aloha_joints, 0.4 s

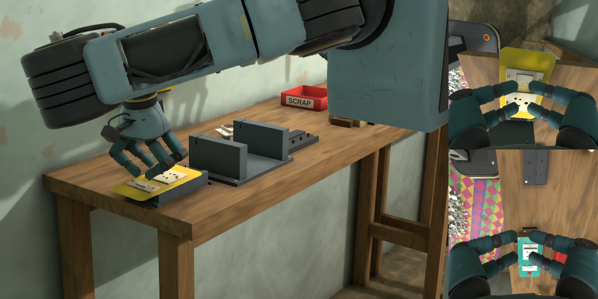R joints 104 91 -104 108 -90 89 -163, 394 -432 144, 0 0 -100, 100 0 0, 14, tips 19 -15 109, 19 15 109, -19 15 109, -19 -15 110. L joints 67 43 -81 106 -105 80 67, 446 129 40, 1 -16 -99, 100 10 -1, 13, tips 19 14 109, 19 -14 109, -19 -14 109, -19 14 109. Torso joints 673. Base. Camera -313 898 434, 59 -75 -31, -79 -62 0
[1.173, 0.745, -1.420, 1.842, -1.826, 1.402, 1.173, 0.11, 0.019, 0.014, 0.109, 0.019, -0.014, 0.109, -0.019, -0.014, 0.109, -0.019, 0.014, 0.109, 1.808, 1.596, -1.822, 1.888, -1.569, 1.553, -2.850, 0.12, 0.019, -0.015, 0.109, 0.019, 0.015, 0.109, -0.019, 0.015, 0.109, -0.019, -0.015, 0.110, 0.673, 0.000, 0.000, 0.000]

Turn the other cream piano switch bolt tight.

[1.125, 0.702, -1.351, 1.788, -1.976, 1.456, 2.227, 0.11, 0.019, 0.014, 0.109, 0.019, -0.015, 0.109, -0.019, -0.014, 0.109, -0.019, 0.014, 0.109, 1.808, 1.596, -1.822, 1.887, -1.569, 1.553, -2.851, 0.12, 0.019, -0.015, 0.109, 0.019, 0.015, 0.109, -0.019, 0.016, 0.109, -0.019, -0.015, 0.110, 0.673, 0.000, 0.000, 0.000]
